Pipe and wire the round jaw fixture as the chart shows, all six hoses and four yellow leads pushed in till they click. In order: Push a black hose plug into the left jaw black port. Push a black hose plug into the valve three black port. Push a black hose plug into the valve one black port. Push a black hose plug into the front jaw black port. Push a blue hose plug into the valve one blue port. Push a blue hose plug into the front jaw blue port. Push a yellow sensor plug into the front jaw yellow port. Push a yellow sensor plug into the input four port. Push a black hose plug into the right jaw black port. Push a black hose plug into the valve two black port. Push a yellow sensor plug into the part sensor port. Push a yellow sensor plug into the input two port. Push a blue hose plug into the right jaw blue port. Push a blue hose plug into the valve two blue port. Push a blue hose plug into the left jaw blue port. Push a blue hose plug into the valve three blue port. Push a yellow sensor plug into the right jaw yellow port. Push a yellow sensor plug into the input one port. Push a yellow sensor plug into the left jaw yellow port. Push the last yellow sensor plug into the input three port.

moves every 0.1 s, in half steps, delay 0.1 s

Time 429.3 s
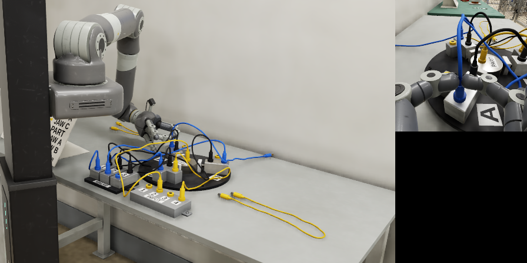C517 R484636670579521442440501420001t500485657i530608670m500510659r470603673e440531672

R503514500
R503514503
R500514506
R498514506
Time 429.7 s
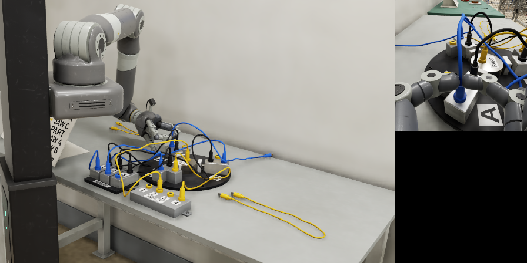C517 R484636670579521442440501420001t500486657i530608670m500510659r470603673e440531672

R497514503
R497514500
hold
hold
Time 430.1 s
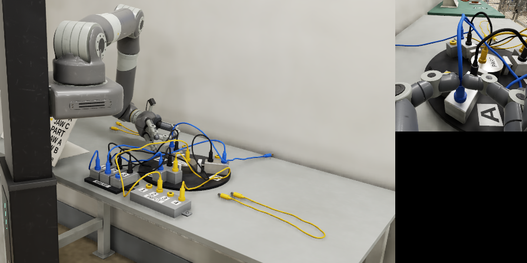C517 R484636670579521442441501420001t500486657i530608670m500510659r470603673e440531672

R497508500t500514491i500502499m500476484r500504498
R497504500t500505496i500505496m500489492r500513491
R499504502t500494501i500513490m500505499r500519486
Rt500490502i500513490m500511500r500514489
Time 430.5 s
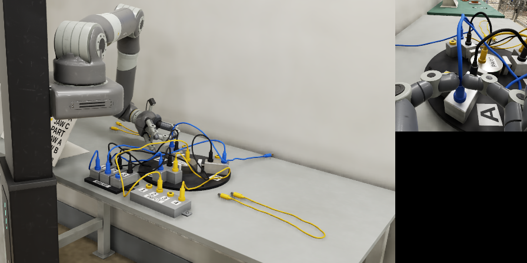C517 R484636670579521442440501420003t500484657i530610669m500511659r470613666e439531672

Rt500490502i500512490m500512501
R500502500t500492500i500506495m500511501r500506494
Rt500497500i500505496m500504501
R497498500m500500501r500504497
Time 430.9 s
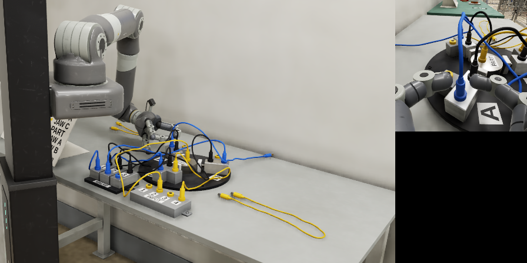C517 R484636670579520442440501420025t500475658i530619662m500524660r470623658e439531673

R480496514t500501500i500505496m500498500
R461490530i500504496
R452476538502500501500e469486502
R457462537505500507500e489468498
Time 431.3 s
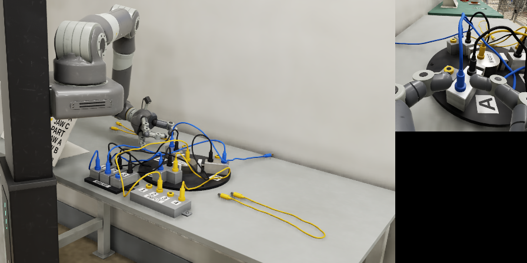C517 R476633676579521442440501420023t500476658i530622660m500522660r470625657e434530673

R477450539514504520500i500504496
R499446544524506534500
R516454543530506542500
R526470538532508543500
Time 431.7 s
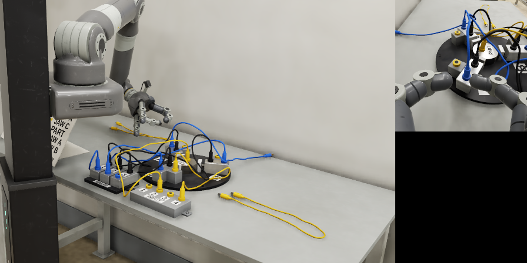C517 R475623685569547445438500422022t500476658i530621660m500522660r470625657e445512667

R531480534533510544500e603430435
R538484533535512543500e606442428
R549486532537516540500
R559490532538522535500
